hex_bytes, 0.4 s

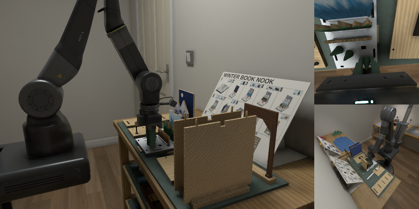R -32 332 738, 0 100 0, 37 0 -93, 21. Base. Camera 377, -1 24 97, 100 3 0

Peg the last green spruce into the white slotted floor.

7FC80083D800800800ABE800800800
